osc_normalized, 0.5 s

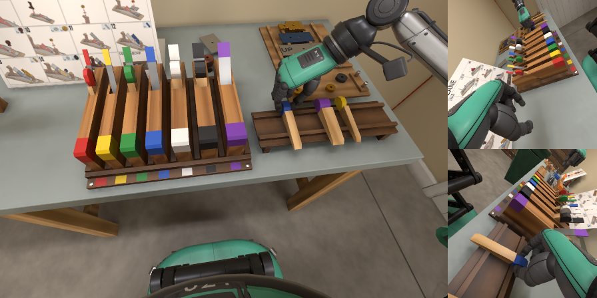R 455 -208 843, 1 0 -100, 0 100 0, 5, tips 15 32 124, 16 60 125, 6 44 69, -9 40 61, -21 40 55. L 469 397 970, 1 0 -100, -33 94 0, 18, tips 15 -24 125, 15 -70 126, 7 -43 74, -10 -40 66, -21 -39 60. Base. Camera 167 -11 1197, 48 -9 -87, -14 -99 3

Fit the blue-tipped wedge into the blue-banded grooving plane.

[0.029, 0.044, 0.252, -0.004, -0.076, -0.001, 1.00, 0.006, 0.006, -0.003, 0.000, 0.000, 0.000, 0.001, 0.002, -0.031, -0.005, 0.000, -0.023, -0.004, -0.002, -0.013, 0.000, 0.000, 0.000, 0.000, 0.000, 0.000, 0.62, 0.000, 0.000, 0.000, 0.000, 0.000, 0.000, 0.000, 0.000, 0.000, 0.000, 0.000, 0.000, 0.000, 0.000, 0.000, 0.000, 0.000, 0.000]
